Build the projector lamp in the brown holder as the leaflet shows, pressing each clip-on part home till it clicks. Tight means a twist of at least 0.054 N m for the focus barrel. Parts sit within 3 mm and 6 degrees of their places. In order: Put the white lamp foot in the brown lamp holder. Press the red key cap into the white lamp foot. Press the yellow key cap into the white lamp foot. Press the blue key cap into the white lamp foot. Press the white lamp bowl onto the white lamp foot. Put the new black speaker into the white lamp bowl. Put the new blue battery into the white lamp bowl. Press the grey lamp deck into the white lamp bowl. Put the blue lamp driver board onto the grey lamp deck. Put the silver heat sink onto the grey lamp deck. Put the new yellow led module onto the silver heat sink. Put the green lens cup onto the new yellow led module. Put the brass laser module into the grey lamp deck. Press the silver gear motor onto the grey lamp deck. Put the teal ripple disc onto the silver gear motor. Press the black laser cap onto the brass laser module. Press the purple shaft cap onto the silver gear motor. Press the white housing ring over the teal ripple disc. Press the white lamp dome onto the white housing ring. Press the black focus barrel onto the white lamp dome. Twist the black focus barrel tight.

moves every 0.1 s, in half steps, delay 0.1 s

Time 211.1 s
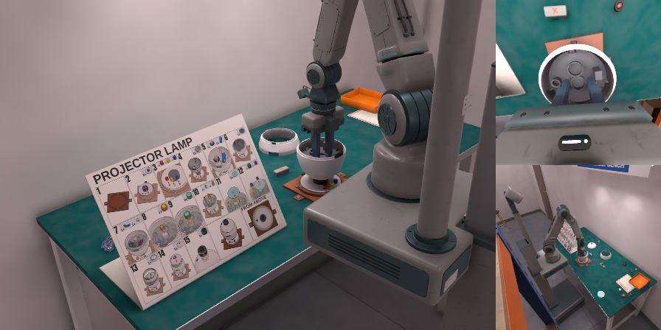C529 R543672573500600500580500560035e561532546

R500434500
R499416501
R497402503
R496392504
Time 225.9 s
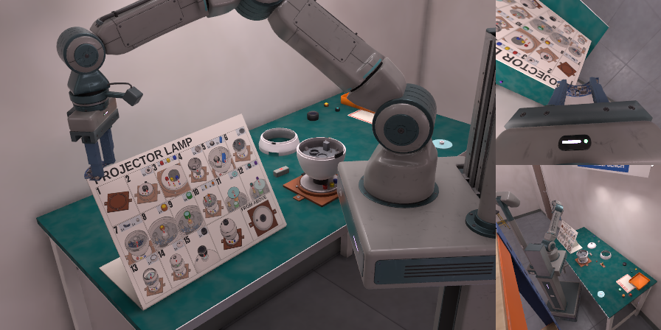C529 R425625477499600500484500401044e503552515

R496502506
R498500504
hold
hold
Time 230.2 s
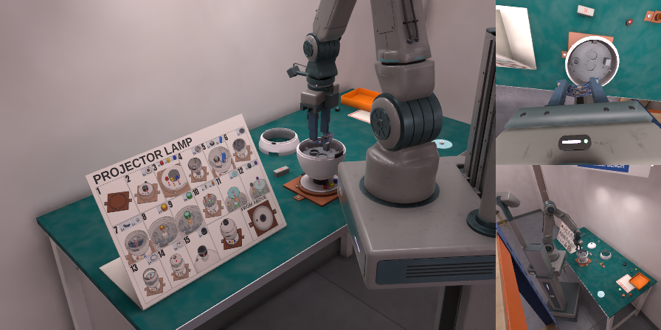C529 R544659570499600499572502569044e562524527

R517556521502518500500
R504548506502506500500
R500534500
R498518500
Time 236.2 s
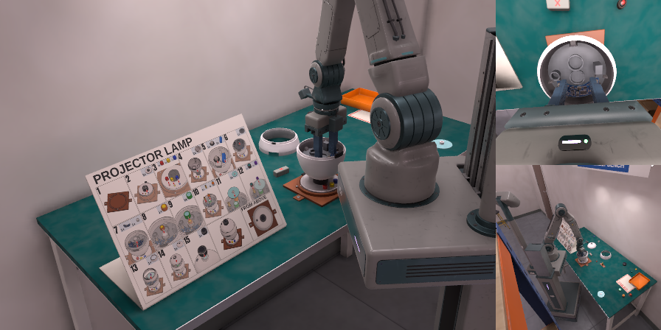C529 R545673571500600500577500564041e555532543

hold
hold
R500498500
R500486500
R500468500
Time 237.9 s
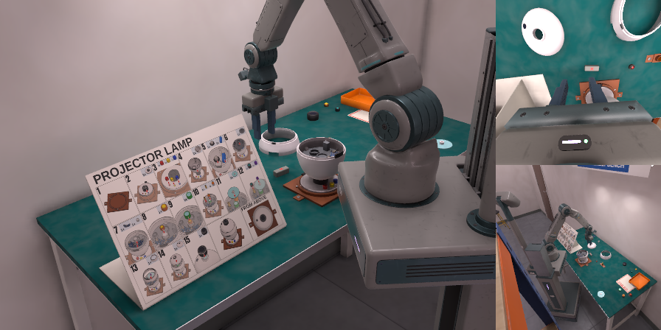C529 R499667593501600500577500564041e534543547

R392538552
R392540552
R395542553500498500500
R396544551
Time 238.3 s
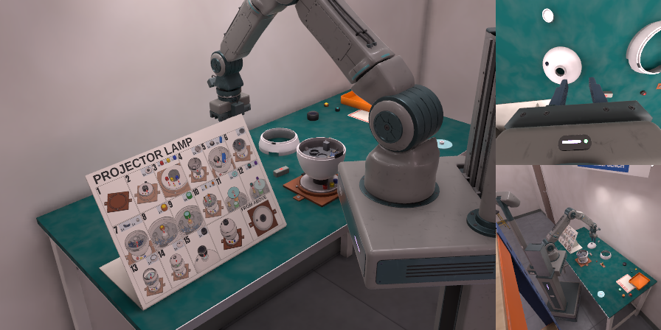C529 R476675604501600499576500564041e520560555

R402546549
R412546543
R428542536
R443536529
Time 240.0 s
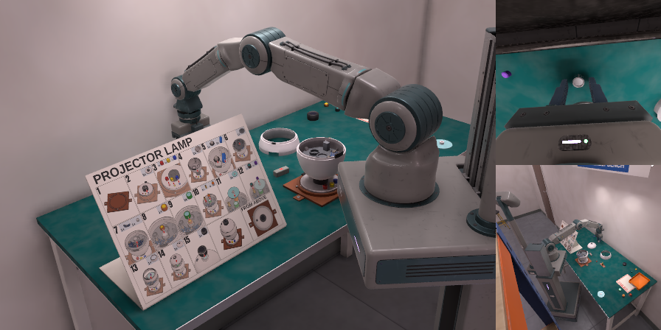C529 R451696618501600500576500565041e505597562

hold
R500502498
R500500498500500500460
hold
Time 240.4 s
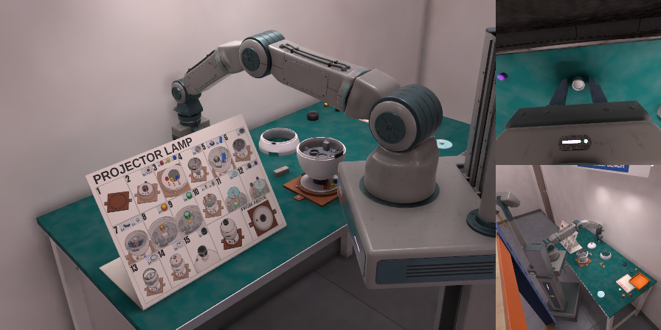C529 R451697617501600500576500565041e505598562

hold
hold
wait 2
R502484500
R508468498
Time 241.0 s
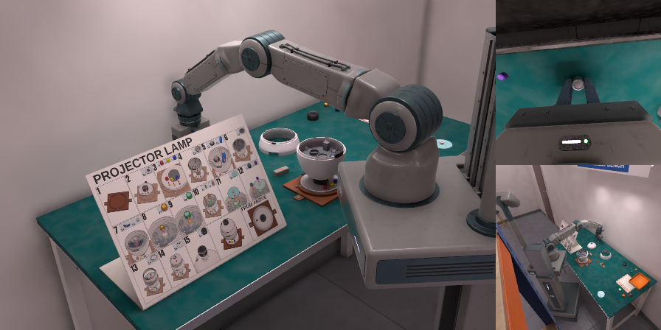C529 R451696617501600500576500565023e505597562

R522448491
R537438482e530412494
R559428473e543388488
R578428462e549380477
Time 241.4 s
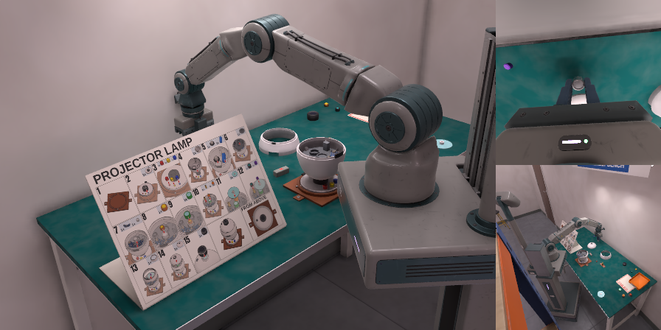C529 R457686615500600500576500565023e511579560

R594436455
R602446451
R608454448
R610456448
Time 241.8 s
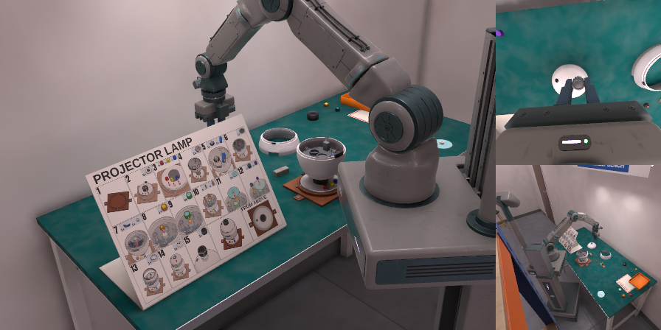C529 R479672604500600500576500565023e523556554

R610460448
R610464448
R611466446
R611466446
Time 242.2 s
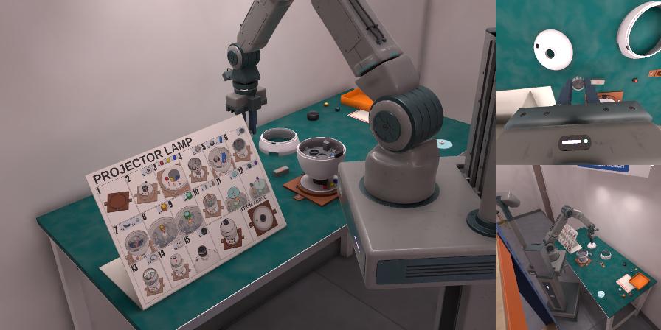C529 R499665594500600500576500565023e537540545

R611468446
R612472448
R612480448500498500500
R610488448
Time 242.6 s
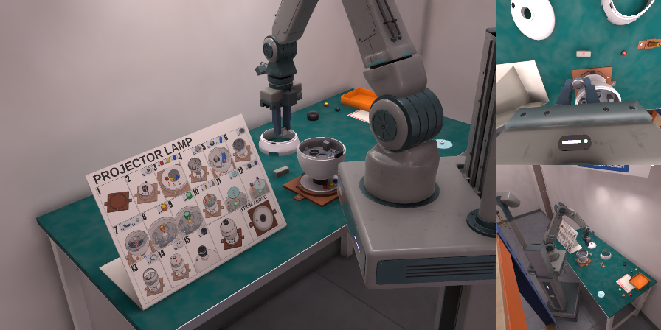C529 R523659583500600500576500565023e551530535

R596500453
R576512462
R547530478
R522544491
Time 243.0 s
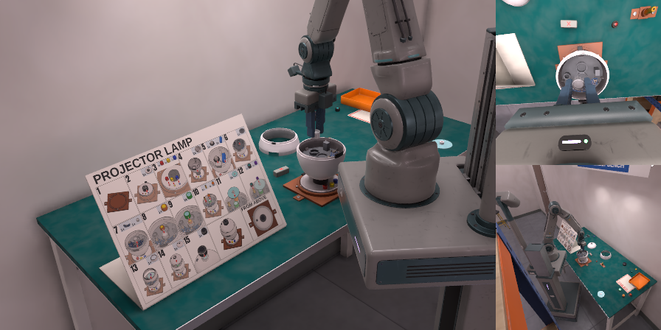C529 R542661573500600500575500566023e558527532

R506546500
R502534500
R502518500
hold
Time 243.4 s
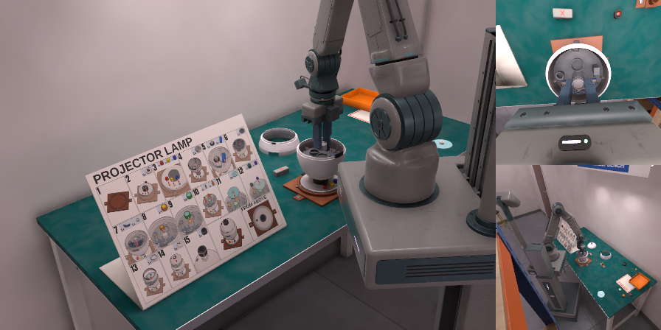C529 R543668573500600500575500566023e556530538

hold
hold
R500506500
R500510500500500498500
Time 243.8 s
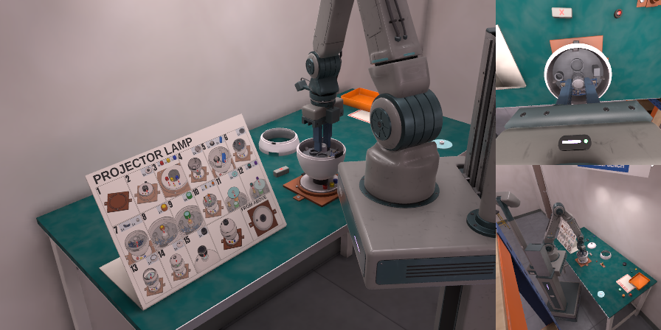C529 R543669573500600500575500566023e556530539

R500512500
R498512500
R500512500
R500510500
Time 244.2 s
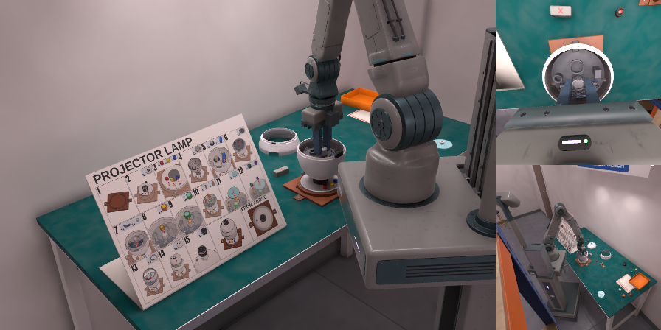C529 R543671573501600500575499566023e554532541

R500508498
R500508498
R500506500
hold
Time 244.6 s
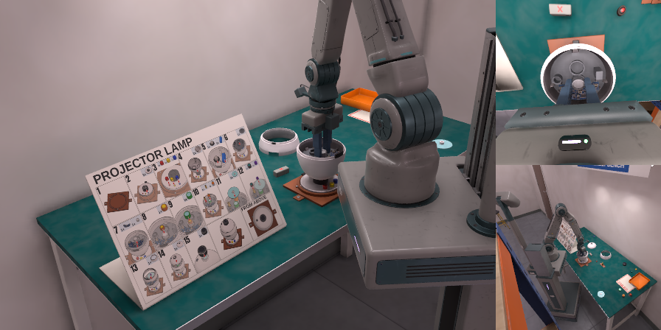C529 R543673573501600500575499566023e553533542

hold
R500502500500500500510
R500502500500500500505
hold
hold
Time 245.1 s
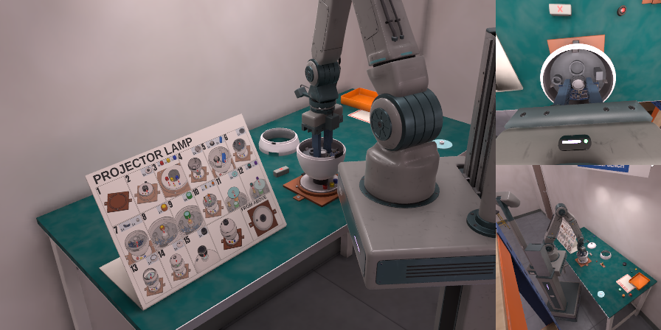C529 R543673573501600500575499566028e553533542

R500490500
R500472500
R498456500
R498446500
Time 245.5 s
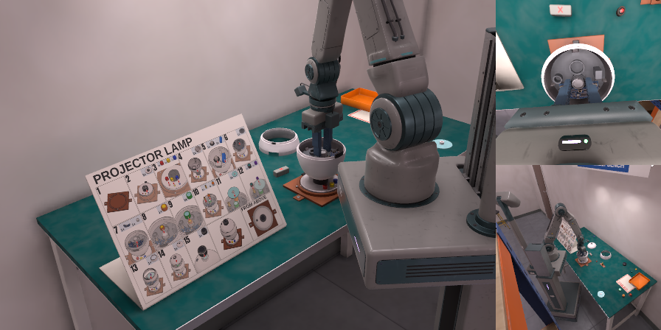C529 R543669573501600500575499566028e555530538

R498452502500500500504
R500468504
R500484504
hold
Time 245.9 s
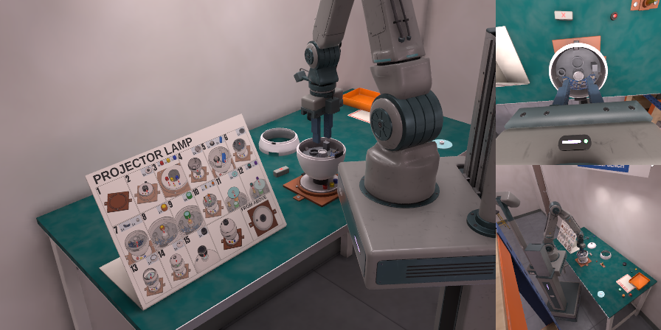C529 R543661573501600500575499566032e558527531

hold
hold
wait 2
B497500502
B489500508
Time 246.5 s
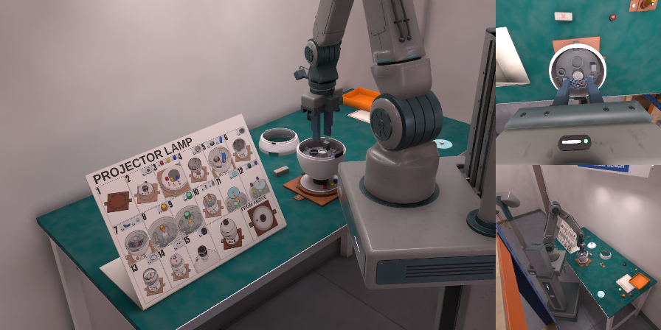C529 R543661574501600500575499566032e558527531

B477500517
B464499528
R502500498 B453498538
B444497545
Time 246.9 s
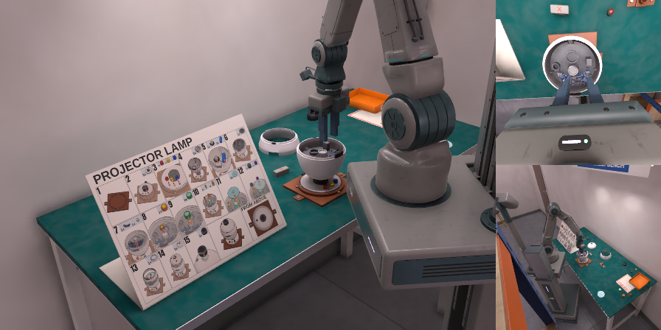C529 R551661571501600500571499570032e570527530

R500500500 B438497547
B434497549
B433496549
B435496549
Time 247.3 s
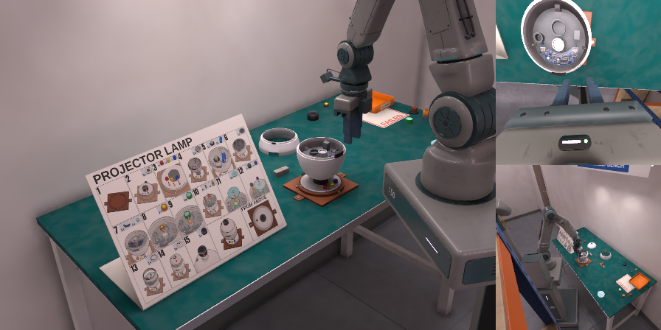C529 R569661567501600500561499579032e592527529

B439497544
B446497537
B454498532
B465498525
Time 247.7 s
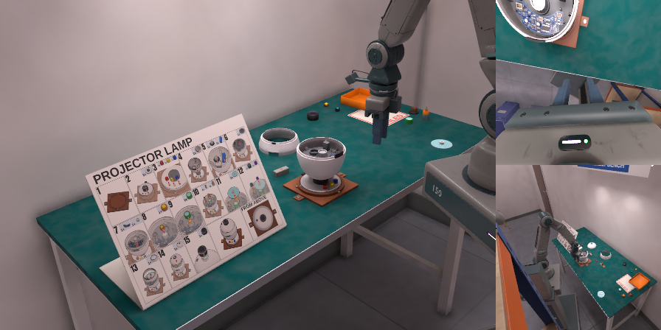C529 R584661565501600500551499586032e611527531

R498500499 B477499514
B490499505
R498500499 B497499495
B499499486
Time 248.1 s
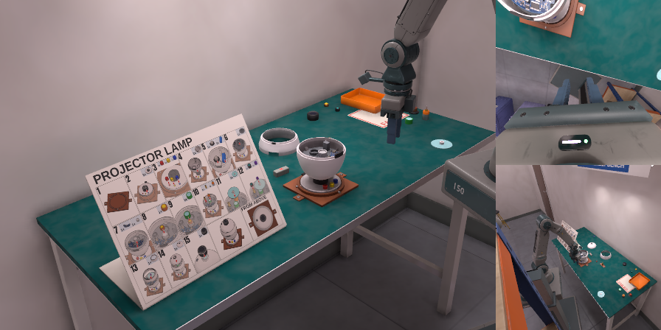C529 R588661566501600500549499587032e617527532

B497499475
R501500502 B496499463
R501500502 B494499453
B493499444
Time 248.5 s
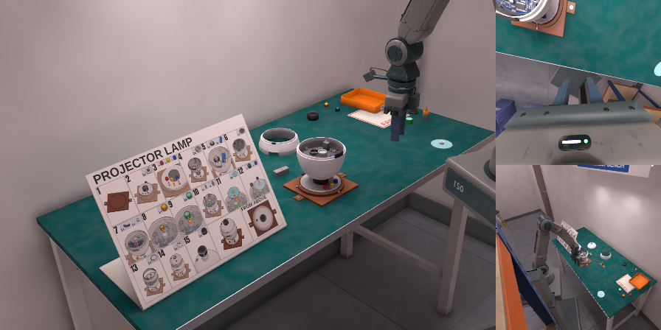C529 R594661572501600500555499583032e621527536

B491499437
B490500429
B490500423
B490500418
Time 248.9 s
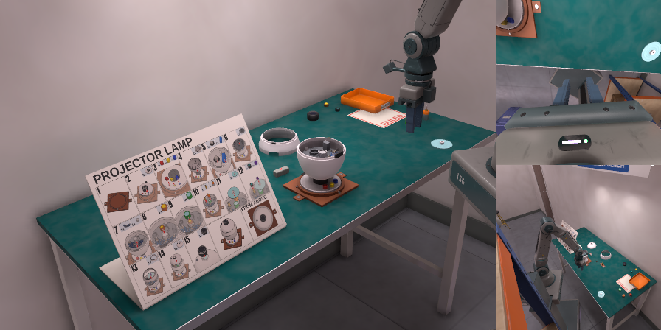C529 R610661583501600500569499572032e630527543

R500500500 B489500415
B488500413
B488500413
B489500415
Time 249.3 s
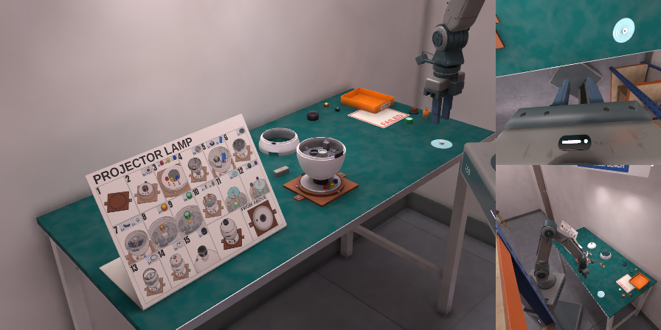C529 R633661593501600500584499554032e643527550

R500500500 B489500418
B489500423
B490500429
B492500436
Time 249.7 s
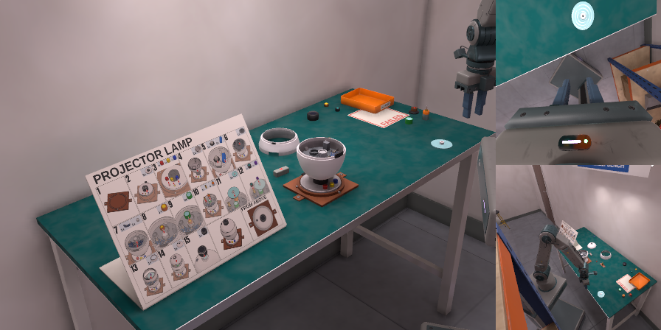C529 R656661597501600500594499534032e656527553

B493500445
B494499455
B495499466
R497500499 B496499477
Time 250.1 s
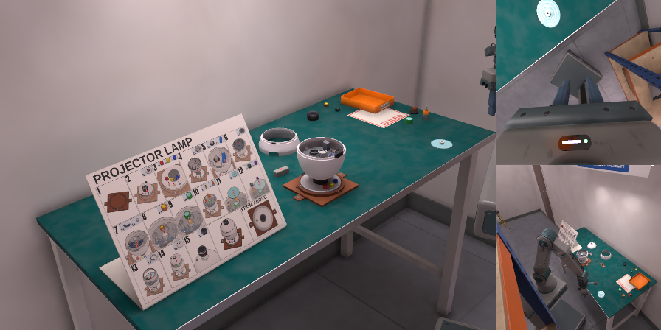C529 R673661597501600500598499518032e664527553

B498499489
R497500499 B504499495
B515499494
B529499490
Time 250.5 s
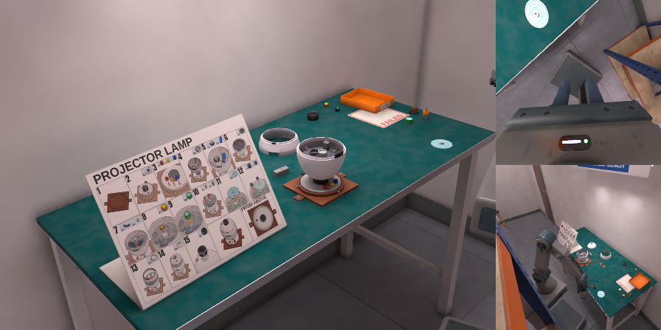C529 R675661598501600500599499515032e664527555

B542499488
B552499485
B559499479
B563499476
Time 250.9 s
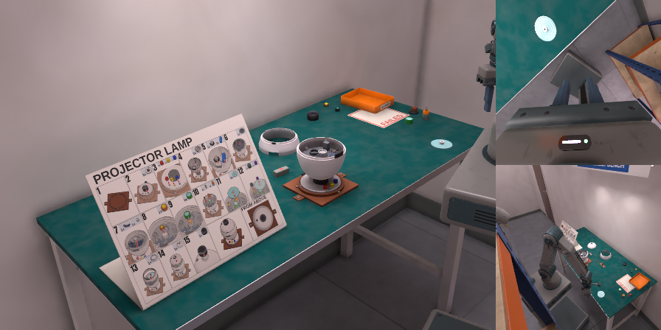C529 R665661608501600500600499508032e651527567

B563499475
B560500475
B554500478
B544500481
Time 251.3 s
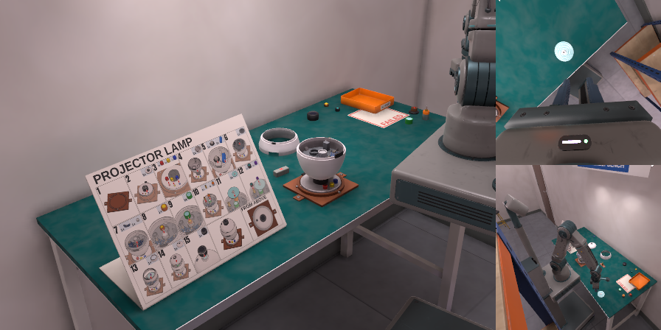C529 R652661623501600499600499500032e634527583

B532501485
B518501493
hold
hold
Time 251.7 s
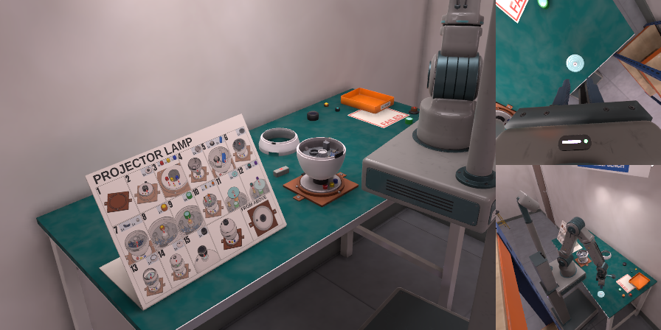C529 R646661630501600499600499497032e629527589

hold
hold
hold
hold
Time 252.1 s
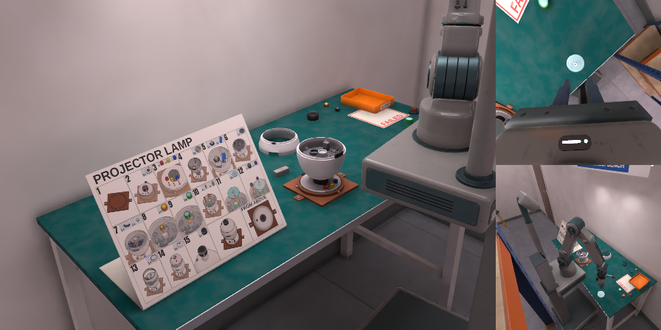C529 R646661630501600499600499497032e629527588

hold
hold
hold
R487502513500498500500 B500500500
